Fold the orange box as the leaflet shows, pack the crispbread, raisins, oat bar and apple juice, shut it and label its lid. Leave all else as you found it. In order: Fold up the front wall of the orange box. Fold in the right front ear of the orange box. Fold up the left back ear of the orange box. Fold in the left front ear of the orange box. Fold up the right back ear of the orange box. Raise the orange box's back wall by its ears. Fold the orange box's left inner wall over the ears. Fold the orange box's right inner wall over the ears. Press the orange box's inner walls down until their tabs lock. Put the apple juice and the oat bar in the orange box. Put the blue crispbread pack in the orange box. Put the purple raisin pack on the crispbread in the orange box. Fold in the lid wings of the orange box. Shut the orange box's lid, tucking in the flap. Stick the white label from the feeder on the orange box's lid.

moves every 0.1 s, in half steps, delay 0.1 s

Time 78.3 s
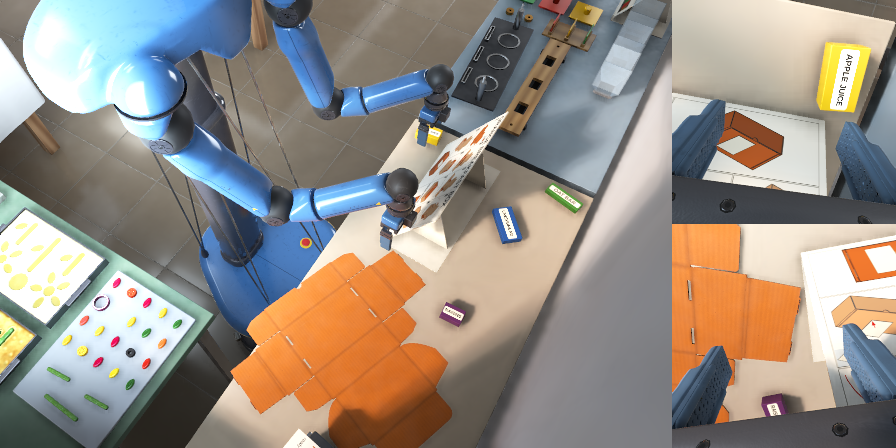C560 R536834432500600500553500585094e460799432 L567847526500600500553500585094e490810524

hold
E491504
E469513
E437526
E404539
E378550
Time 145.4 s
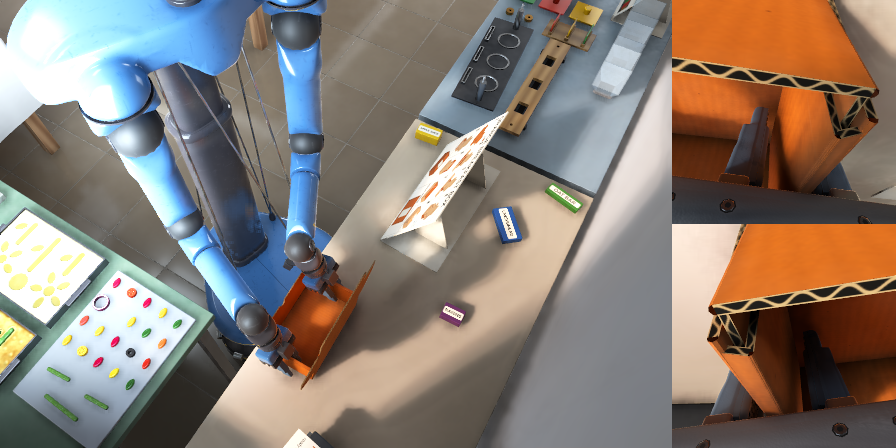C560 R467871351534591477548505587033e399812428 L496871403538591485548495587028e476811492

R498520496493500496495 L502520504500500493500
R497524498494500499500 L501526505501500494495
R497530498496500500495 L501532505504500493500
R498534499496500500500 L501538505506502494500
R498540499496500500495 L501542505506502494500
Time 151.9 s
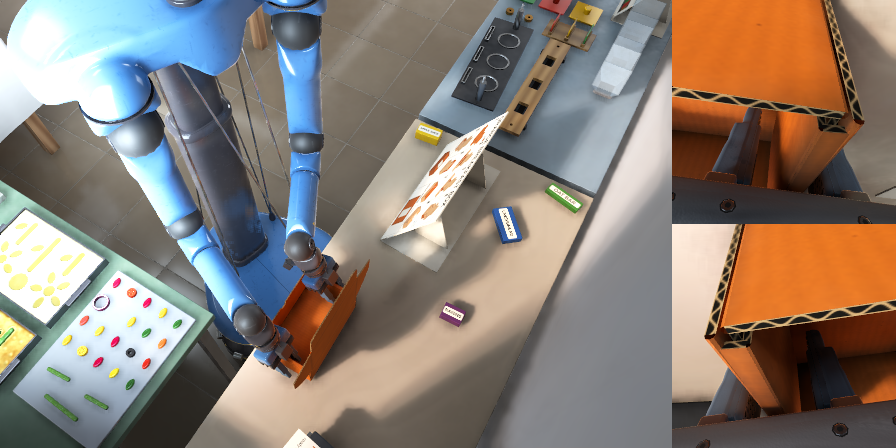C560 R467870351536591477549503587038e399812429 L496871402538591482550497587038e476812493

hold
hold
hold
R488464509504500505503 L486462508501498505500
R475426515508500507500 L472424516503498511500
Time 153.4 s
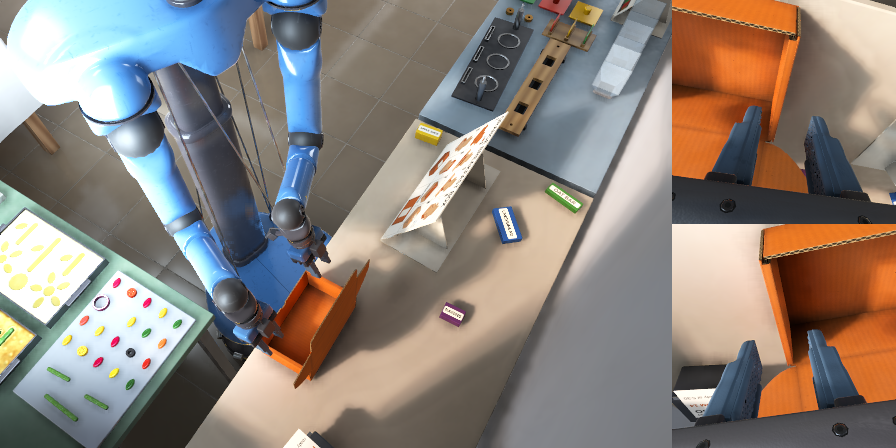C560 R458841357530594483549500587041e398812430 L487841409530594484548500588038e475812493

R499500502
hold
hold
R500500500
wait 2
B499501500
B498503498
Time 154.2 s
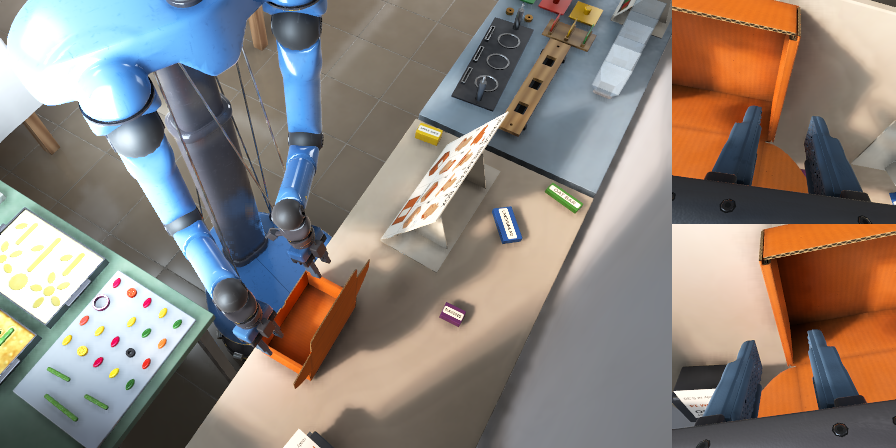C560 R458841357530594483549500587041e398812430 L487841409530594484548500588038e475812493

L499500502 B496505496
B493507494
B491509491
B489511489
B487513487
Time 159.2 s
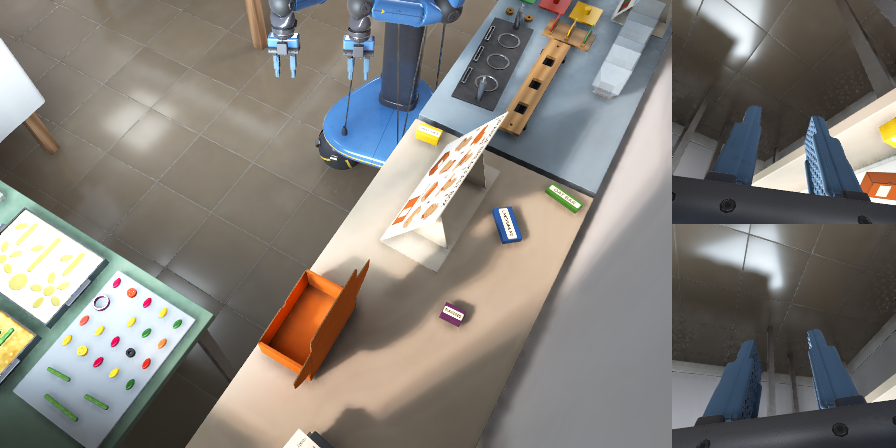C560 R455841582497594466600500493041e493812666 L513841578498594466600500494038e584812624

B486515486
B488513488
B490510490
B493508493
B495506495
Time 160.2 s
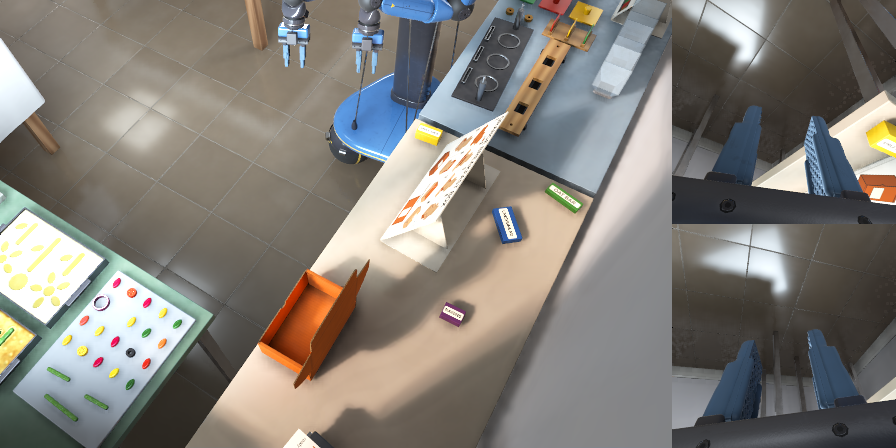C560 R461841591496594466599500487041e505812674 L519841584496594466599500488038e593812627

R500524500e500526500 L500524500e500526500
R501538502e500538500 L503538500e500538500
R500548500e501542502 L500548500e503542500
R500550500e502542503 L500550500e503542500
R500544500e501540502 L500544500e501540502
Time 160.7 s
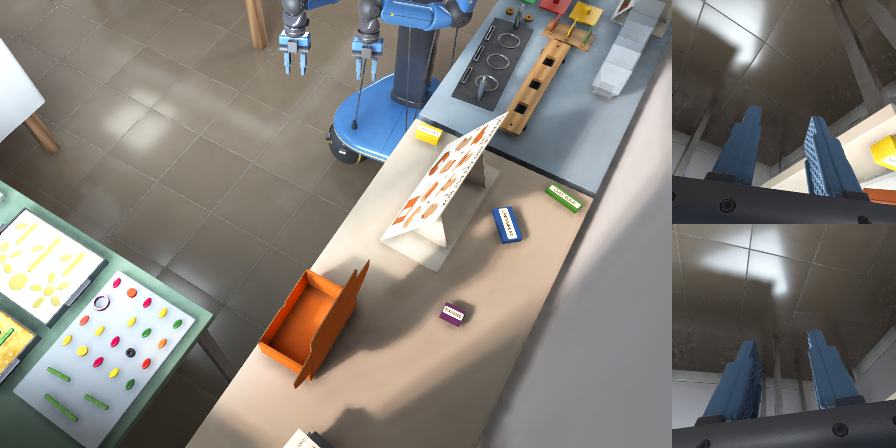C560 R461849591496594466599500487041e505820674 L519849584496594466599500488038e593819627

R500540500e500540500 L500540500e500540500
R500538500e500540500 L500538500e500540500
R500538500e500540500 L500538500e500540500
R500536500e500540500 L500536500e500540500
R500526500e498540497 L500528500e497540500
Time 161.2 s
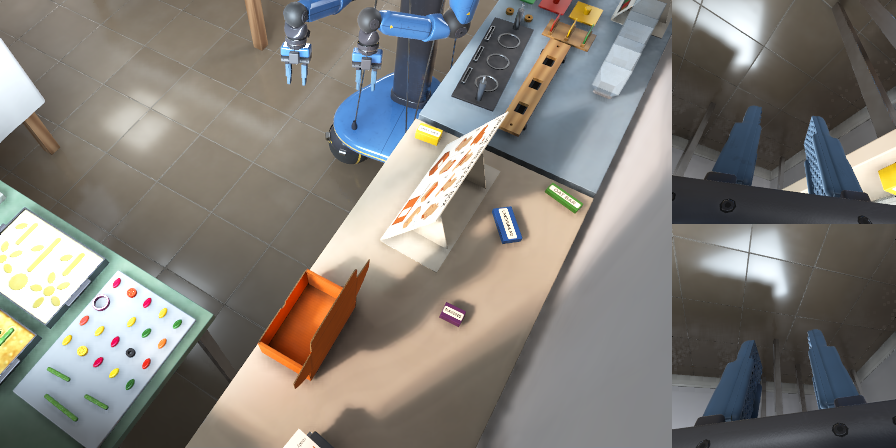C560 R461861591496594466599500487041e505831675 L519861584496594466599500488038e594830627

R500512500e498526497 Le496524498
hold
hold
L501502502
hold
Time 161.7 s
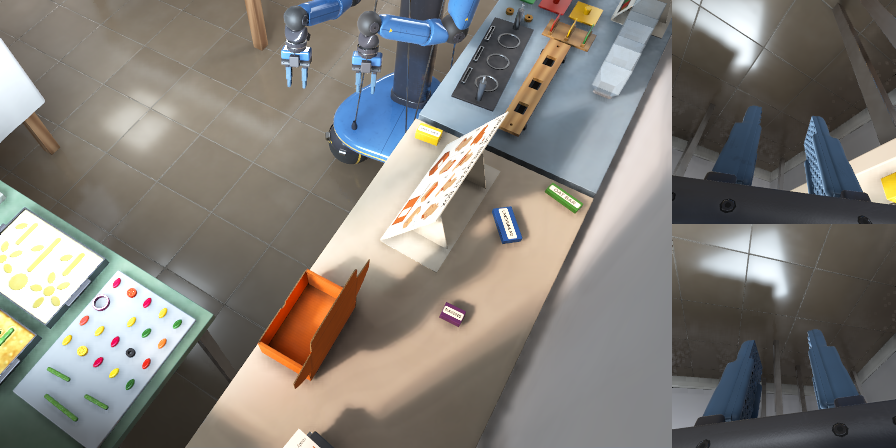C560 R461865591496594466599500487041e505836674 L519864584496594466599500488038e593835627

R504500499500500500521 L503500498500500500516
R524498489500492500500 L532494479500506500500
R547494480501482502500 L565488460499512498500
R561492475504478502500 L584486453497512500500
R566492471503478500500 L592486452497510500500
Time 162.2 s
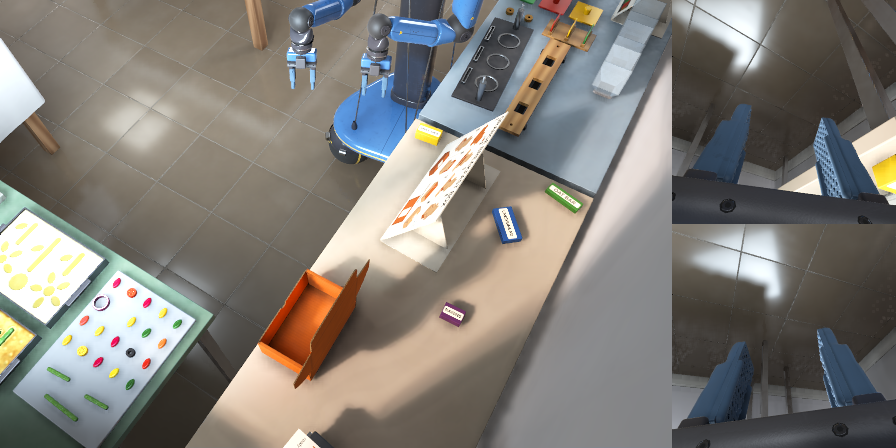C560 R468864588498594466600501496061e505836674 L528863578495594466598499483054e598836628

R567492470503478500500 L596488454499510498500
R569492472503476500500 L598488455499508498500
R572492469503472500500 L606488454497506500500
R577492466503472500500 L613488454497506500500
R583490464503472500500 L622488452
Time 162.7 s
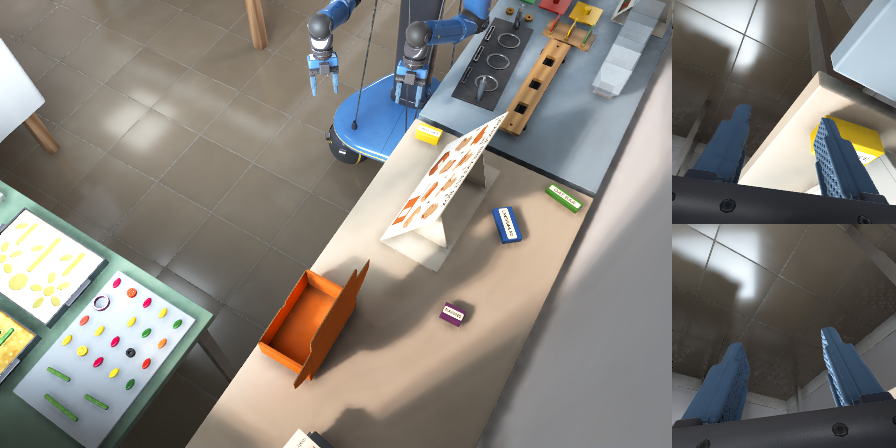C560 R487862580504595470598502520062e504836670 L556859565492594466597499475054e611836637

R585490464503470500500 L627490453
R587490463503468500500 L630492454
R587490463503468500500 L630492454
R587490463503470500500 L635492450500496497500
R589490462503468500500 L641492448502494499500
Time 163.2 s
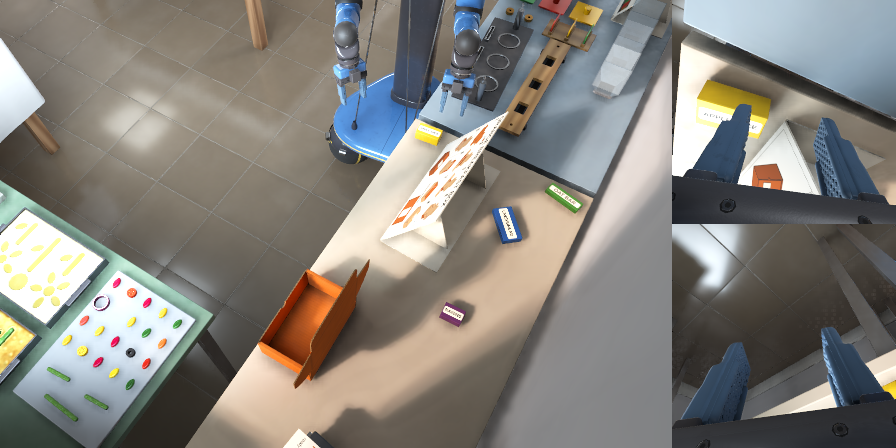C560 R511859570511596475588502547062e505835659 L591856553491593465597499474054e607835646

R589490462504468502500 L645492447502490499500
R587490463504470502500 L647494446502488499500
R584490465503470500500 L643496444502484499500
R581490468503472500500 L640496444502482499500
R575490470503472500500 L633496441503478500500
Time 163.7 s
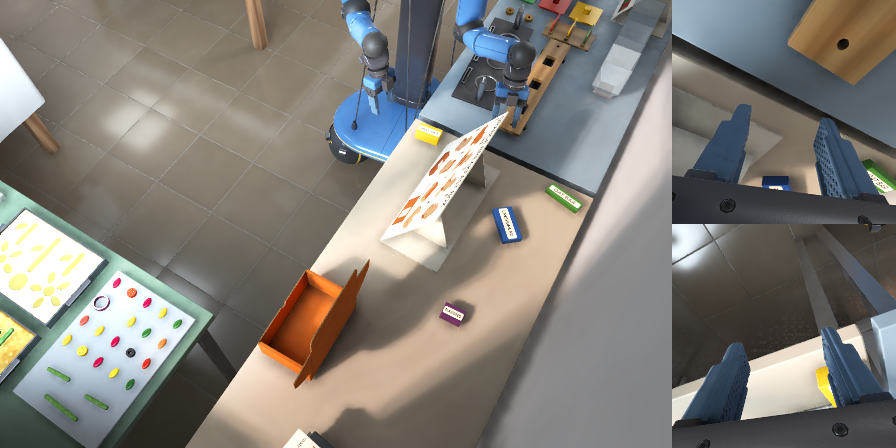C560 R535857559516597482570502571062e511831644 L631855538494594466599500484054e605836626

R570492470502474499500 L628496438504474499500
R566492471500476500500 L619498432504468499500
R564492472501478502500 L608500428506462501500
R561492475503478500500 L587502419507454502500
R557492476503480500500 L564504408508446501500
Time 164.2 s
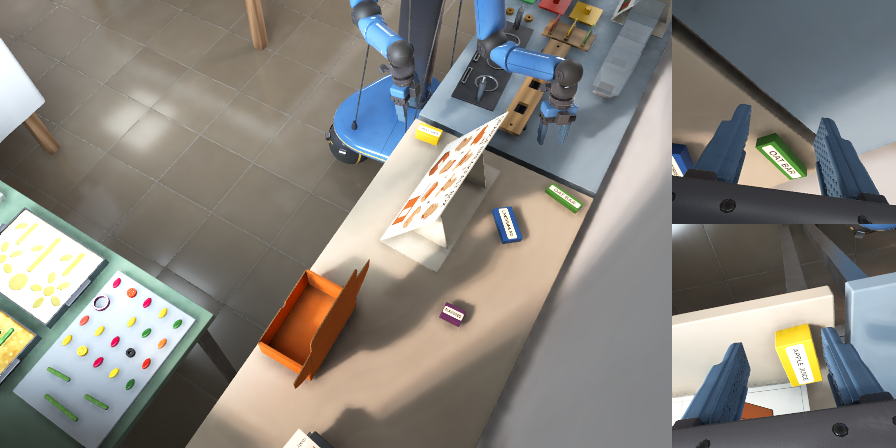C560 R555855551518598489551501586062e519824631 L663855520502595470599502514054e621830603

R537494485500486500500 L526506404508440501500
R514498495 L487506405508438501500
R500500500 L457506415508440501500
L439506428506448501500
L451504454503468500500
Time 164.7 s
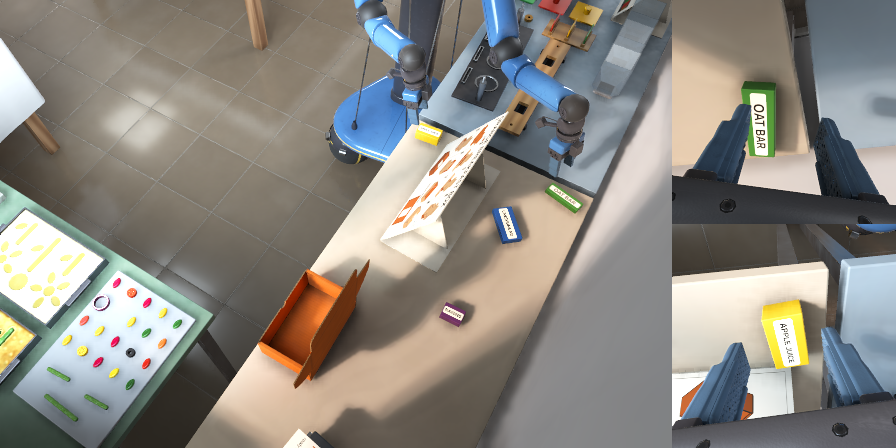C560 R561854549519598491544500590062e524820626 L663857496513598483577501563054e626818580

L480500483503488500500
hold
L500498500
hold
hold
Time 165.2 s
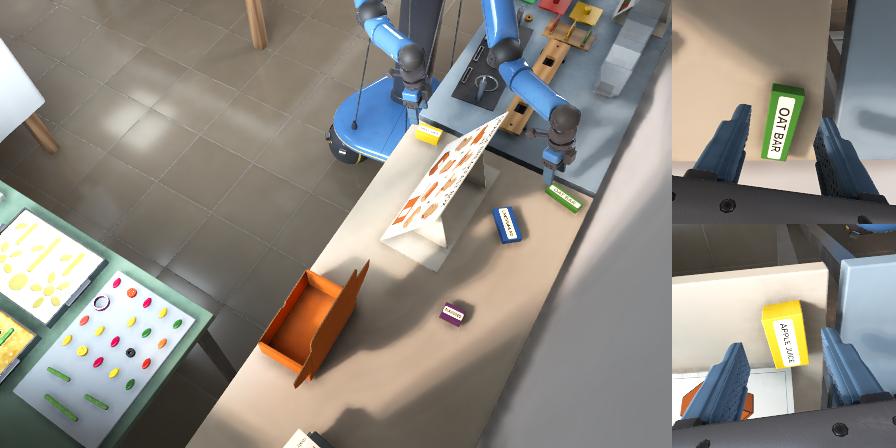C560 R561854549519598490544500590062e523820626 L659858492515598486571500571054e624814575

hold
R498500501 L497498500
hold
hold
R529526486501500502497 L526524481498500501495
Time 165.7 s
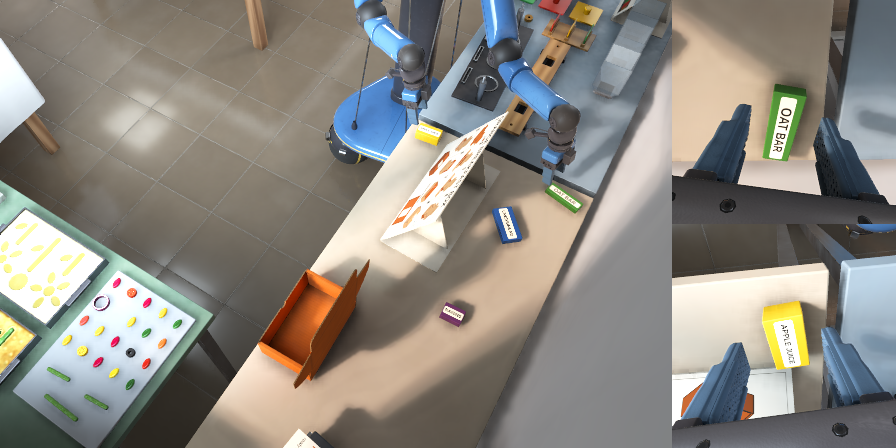C560 R561854549519598490544500590062e523820626 L659858492515598486571500571054e623814575

R556552471501500502497 L550550460
R551560475 L547556463499498498495
R533560483 L531550475499500498497
R514560492 L514542489
R502554499 L503534498
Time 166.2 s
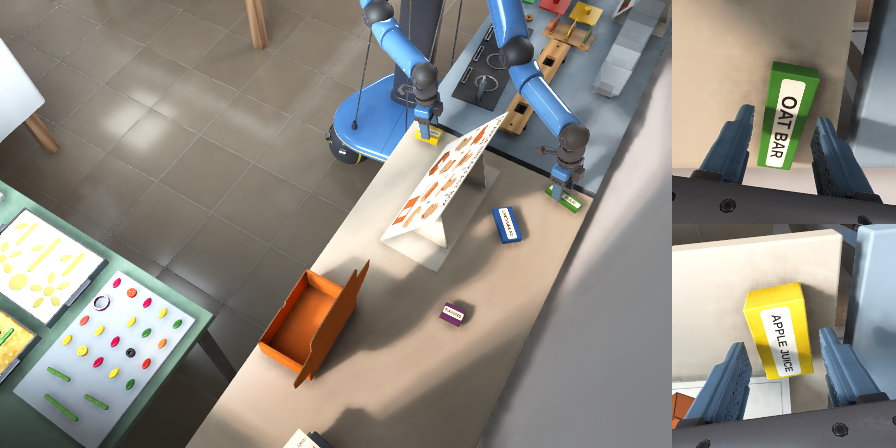C560 R571868543518598492544500590059e528816622 L668870485515598485571500571049e629807568

R500532503 L498520501
hold
R500500500 L500500500
R500500500500500500495 L500500500500500500495
hold
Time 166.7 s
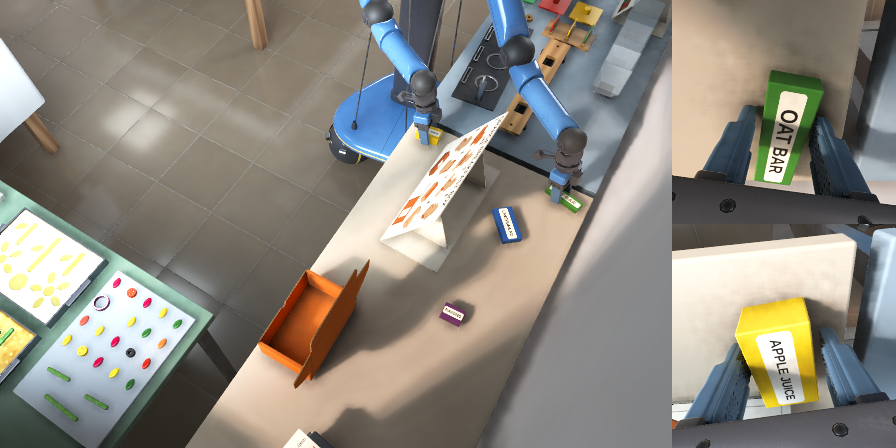C560 R571874544518598491544500590059e528816622 L668874485515598485571500571041e629805567

R500498500500500500495 L500498500500500500495
R500498500500500500495
L501498502500500500495
hold
R498500501500500500495 L500500500500498500495
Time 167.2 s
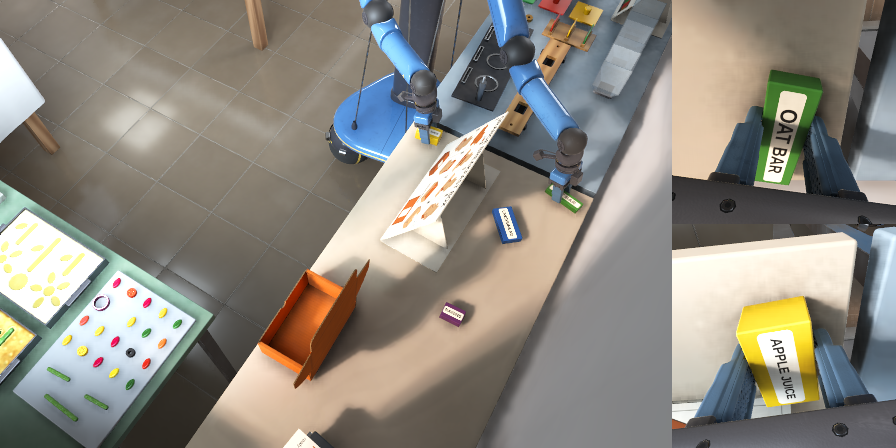C560 R571874544518598491544500590049e528816622 L668874485515598485571500571036e629805567

L498500501500500500504
R500496500500500500495 L498496501
R500482500500500500504 L500482500
R497462502 L498462501
R482436509 L485438516
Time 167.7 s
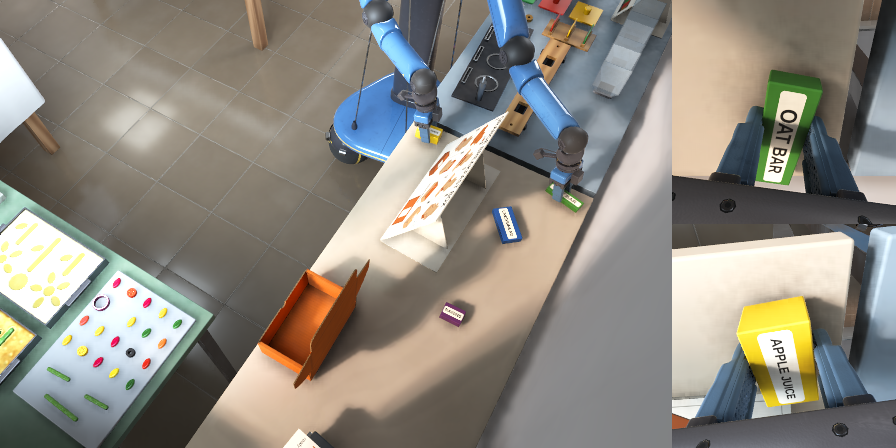C560 R571872544518598491544500590048e528816622 L668871485515598485571500571035e629806567

R467422517 L473424530
R474446515 L479448523
L492482509
R500498500
hold
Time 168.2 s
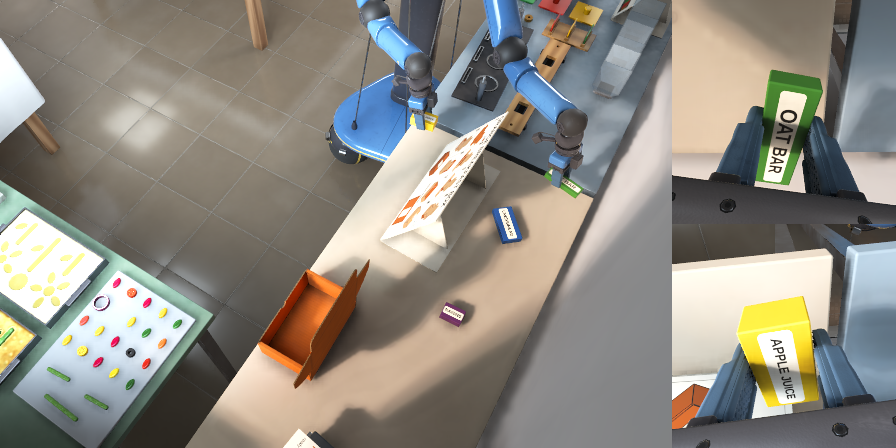C560 R566859546518598491544500590048e526818624 L664859489515598485571500571035e626811572

hold
hold
L500496503
R500496503 L501496502
hold
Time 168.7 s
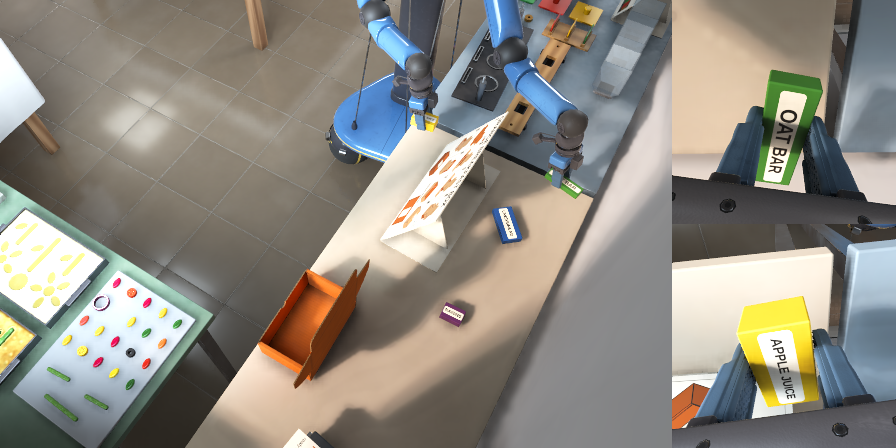C560 R566859546518598491544500590048e526818624 L664859489515598485571500571035e626811572

hold
hold
hold
R470494500499512498500 L536484515494520499500
R442488498499522498500 L568472532490540497500
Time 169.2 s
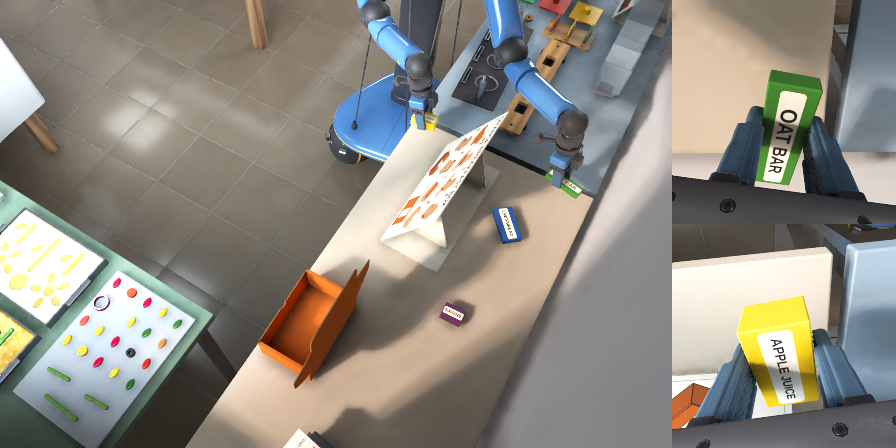C560 R566859546518598491545500589048e526818624 L665859489514598484573500569035e626811572

R427486499500524500500 L560470560489550496500
R424486499501526502500 L527474584492552496500
R419486498500528500500 L491484599496546498500
R412484495500530500500 L460492604499540498500
R406484497500532500500 L434498606502534499500
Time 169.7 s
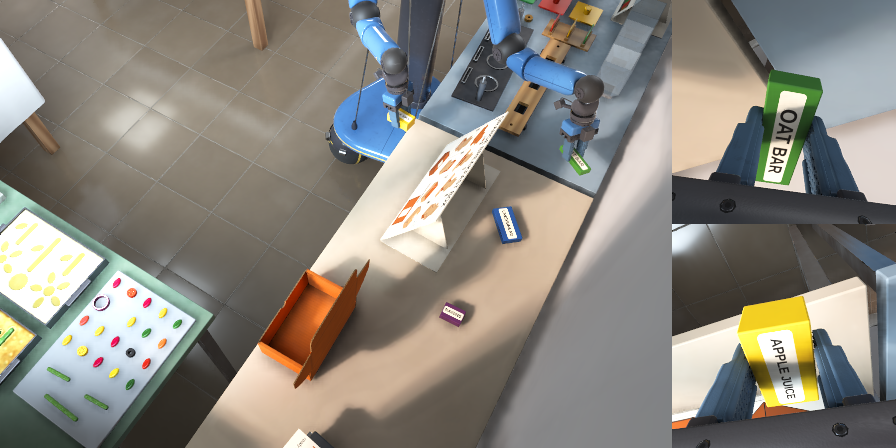C560 R544856545516598486566500575048e518822627 L673853510507596472595502530035e630821588

R403484497500534500500 L416500605502528499500
R399482498500536500500 L402504600503524500500
R396482497500536500500 L390506596503522500500
R398482496500534500500 L378506590503518500500
R400482497501534502500 L369506582503514500500
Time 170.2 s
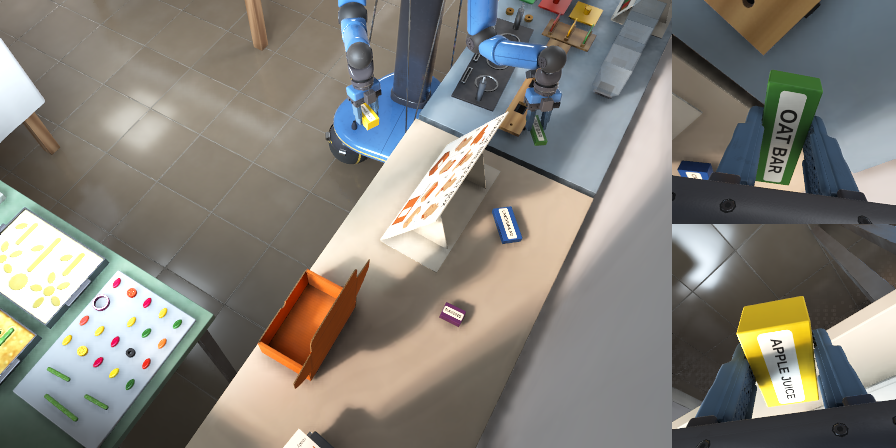C560 R519852544512598482586499552048e508824629 L651853534502596471600500508035e614834613

R405482496501534502500 L362506572503512500500
R410484497498532501500 L359506562503512500500
R419486498498528501500 L358506550500508500500
R424486499500526500500 L359504537498506501500
R429486498500526500500 L362502522497504502500
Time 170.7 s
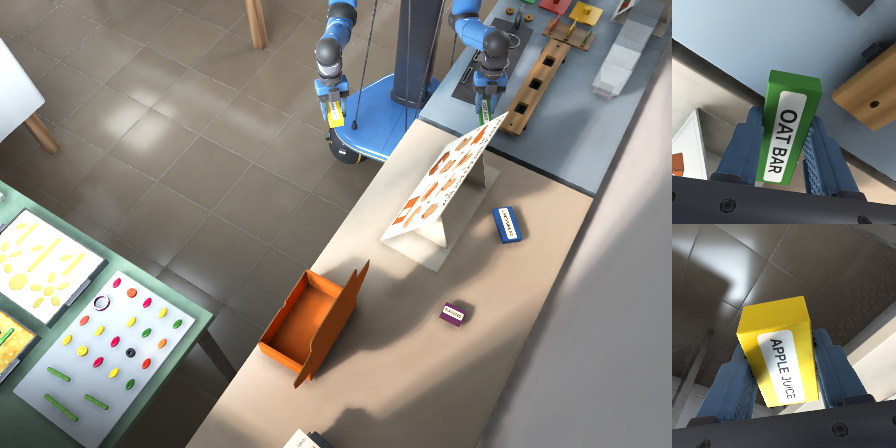C560 R491847543505598479598500521048e500823628 L610854554500596472600498496035e602836639

R436488498500522500500 L364502508
R462492499500514500500 L370502496497500502500
R487496500 L379498485494498502500
R500498500 L387496474492498503500
L393494467492496503500
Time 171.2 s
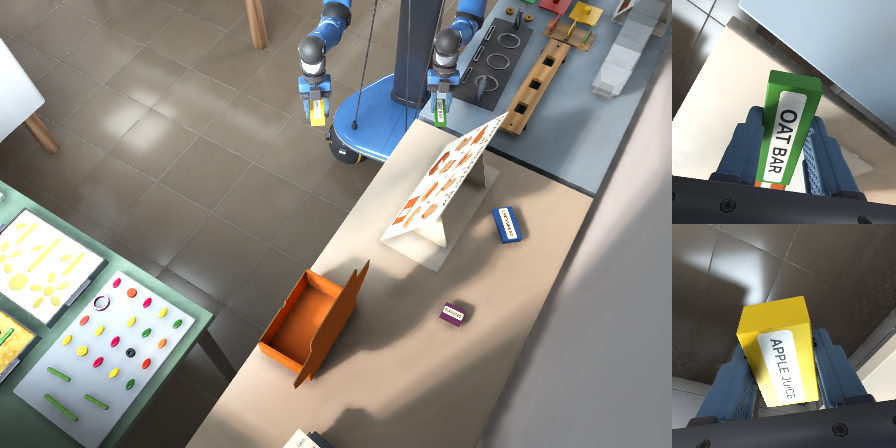C560 R480846543502598479600499507048e495821626 L575854553500595467600499495035e607836637

L401492461492496503500
L413492460492496503500
L447496472
L481498491
hold
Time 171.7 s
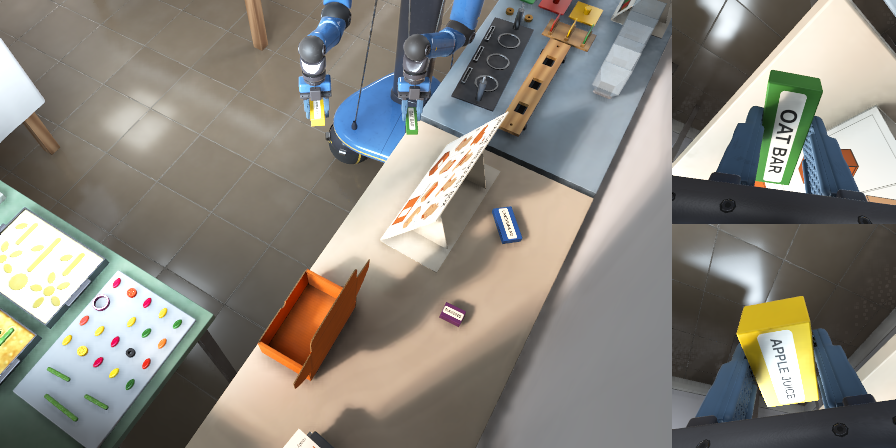C560 R480846543502598479600499507048e495821626 L554853544499593463600500498035e598836623

hold
hold
hold
L502500499
R500500500 L502502499
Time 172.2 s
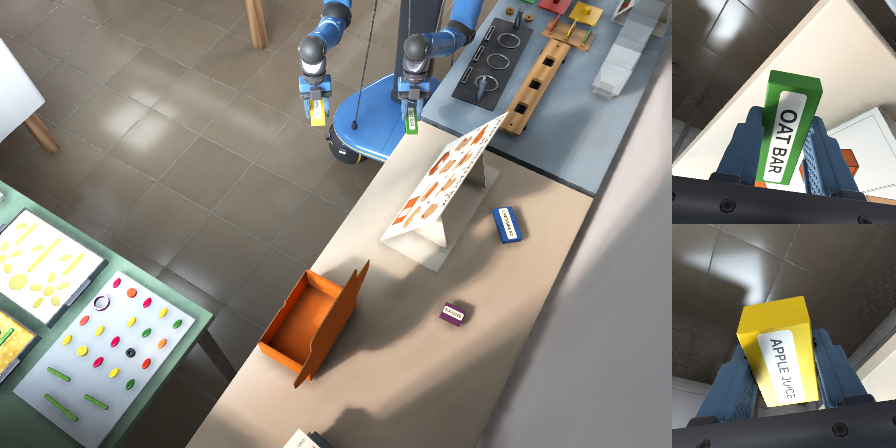C560 R480846543502598479600499507048e495821626 L554853545499593462600500498035e598836623

hold
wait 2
R500498500
B502498502
B504495504
B507492506
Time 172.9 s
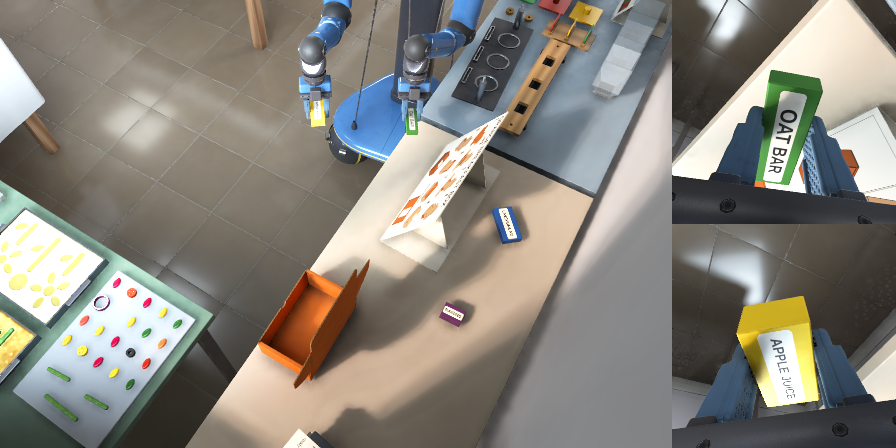C560 R480846543502598479600499507048e495821626 L554853544499593462600500498035e598836623

B510490508
B512487510
B514485512
B516483514
B518481516
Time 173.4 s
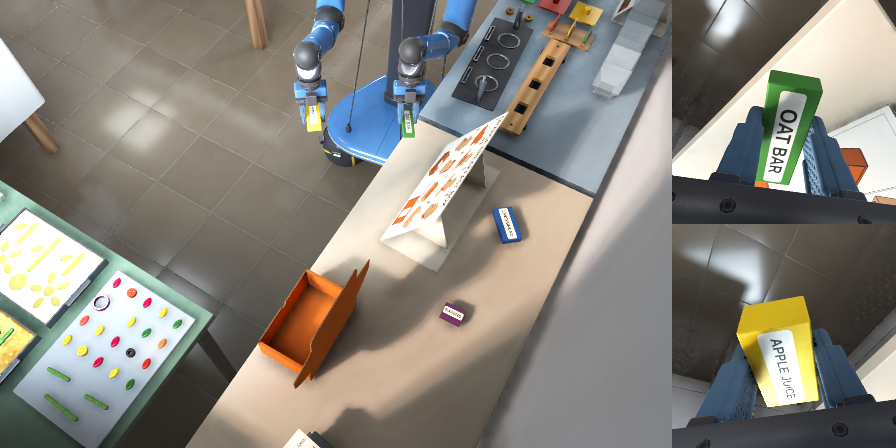C560 R477846538503598479599499510048e488821621 L551853542500593462600500501035e592836622

R500498500 B520478518
B522476520
B524475522
B526473523
B528470525
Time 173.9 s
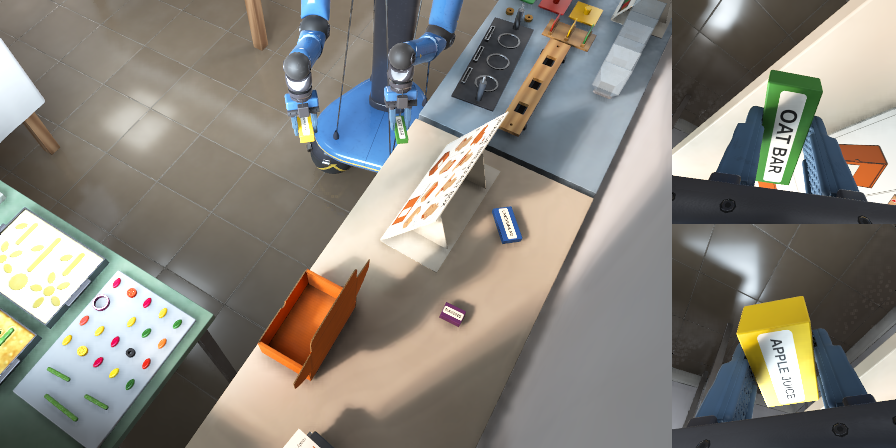C560 R472846527504598479599499517048e476821610 L545853536503593462600500508035e579836618

B530468526
B531467528
B533466529
B534464530
B536463531
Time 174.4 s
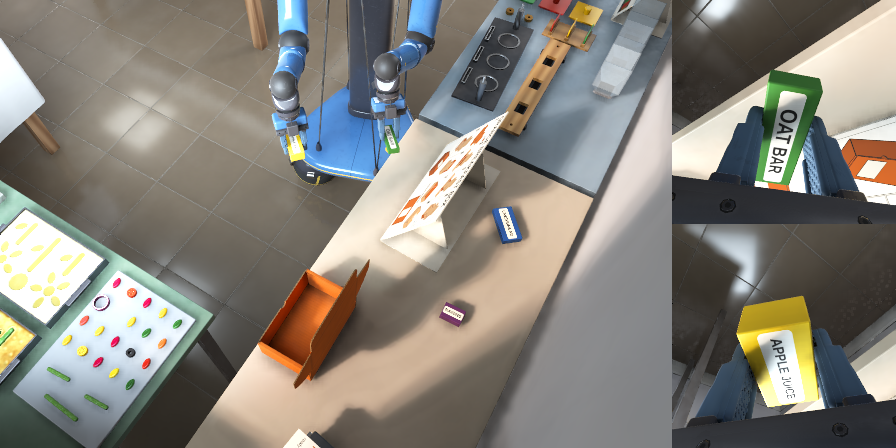C560 R463846508507598480596499528048e460821593 L535853525507593463598500519035e562836611

B537462532
B538461533
B539460534
B540459535
B540458535
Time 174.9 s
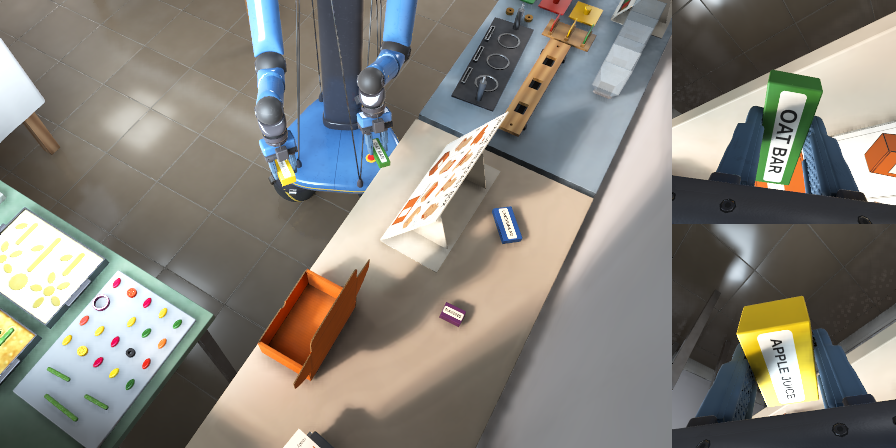C560 R457846488509598481592499539048e443821569 L527853514511593464595500530035e541836601

B540458536
B541458536
B542457536
B541457536
B541458536
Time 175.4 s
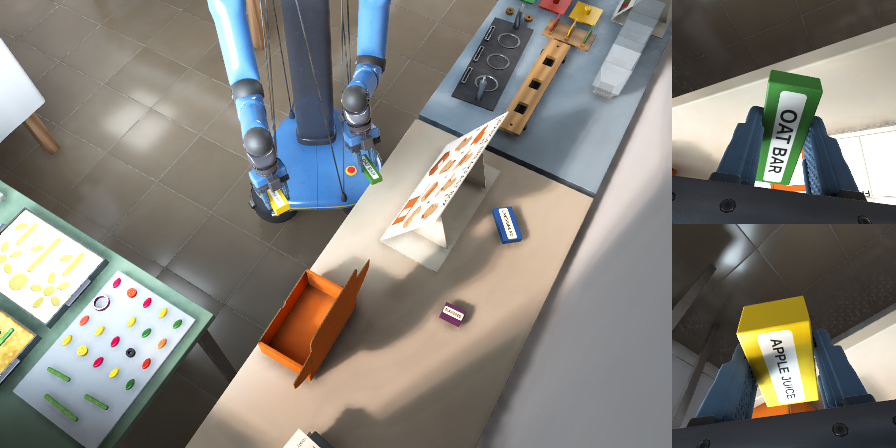C560 R453846461512598482585499552048e427821541 L518853497516593466590500544035e521836586

B541458536
B541458536
B540458536
B540458535
B539459534
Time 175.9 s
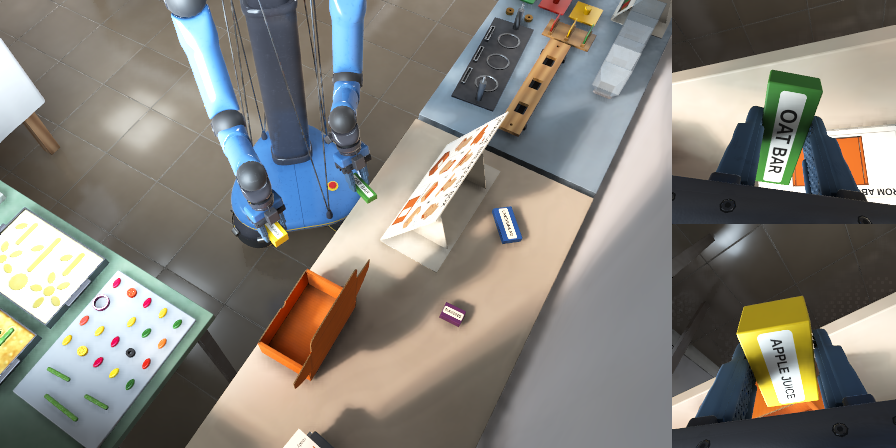C560 R453846436514598484577499564048e416821512 L512853480521593469583500556035e502836569

B538461533
B537462532
B536463531
B534464531
B533465530
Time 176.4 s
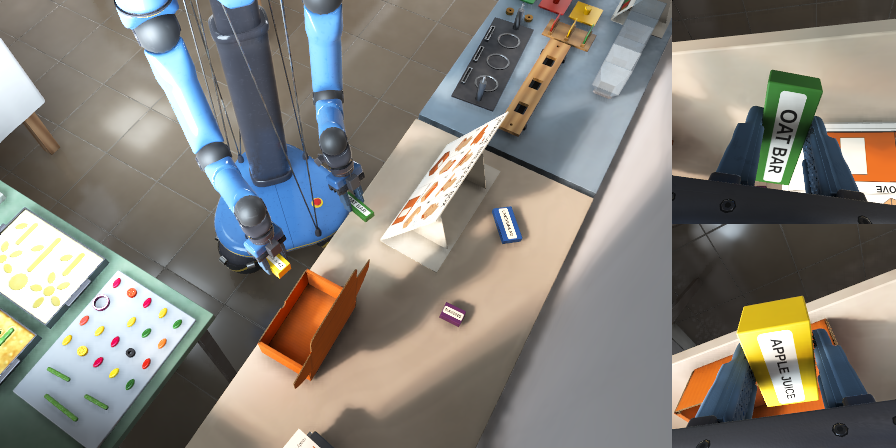C560 R456846412516598486568499573048e409821483 L509853464525593472575500566035e487836551

B532466528
B530468526
B528470525
B527472523
B525474522
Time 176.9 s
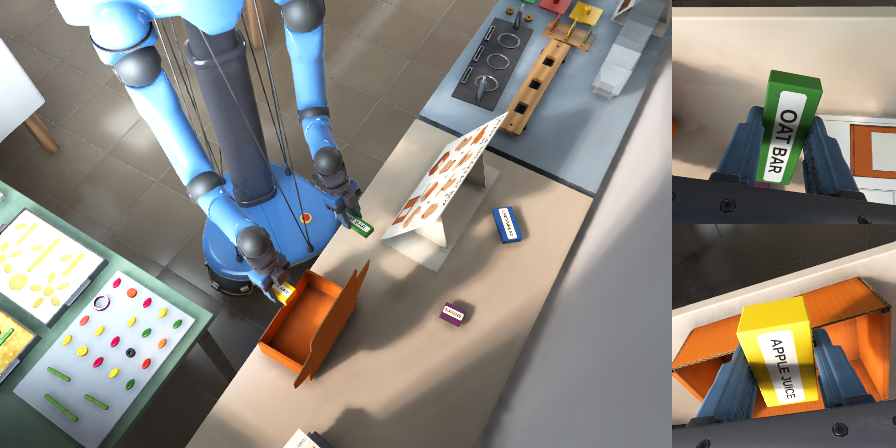C560 R460846393517598488560499580048e407821459 L507853450528593475567500574035e477836535

B523476520
B520478518
B518480517
B516482515
B514485513
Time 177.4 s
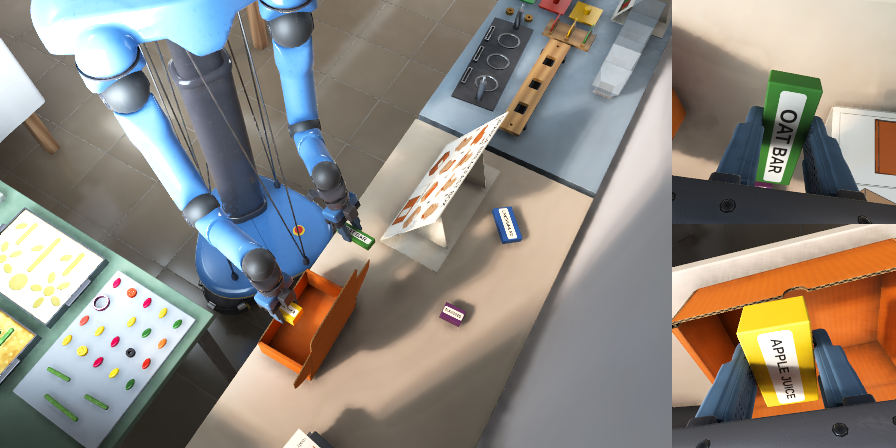C560 R465846380518598490554499584048e406821441 L508854440530593477561500579035e471836522

B512487510
B510490509
B508492507
B505495505
B502497502
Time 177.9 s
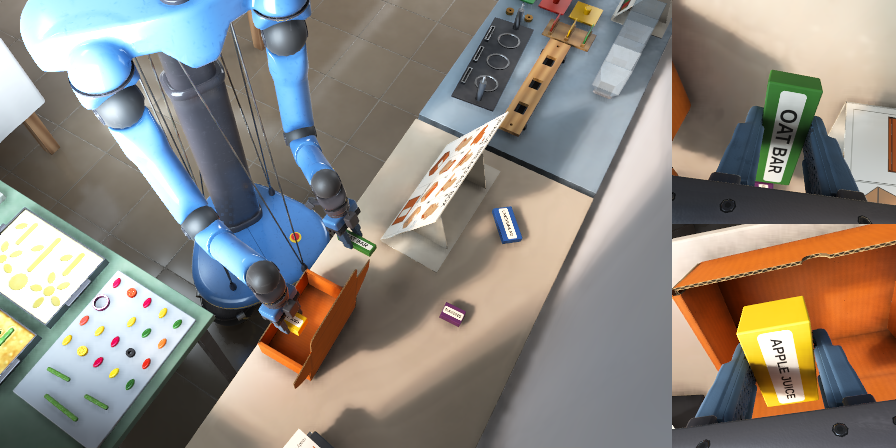C560 R468846373519598490550499586048e407821432 L508853435530593478558500581035e468836516

hold
hold
hold
hold
hold
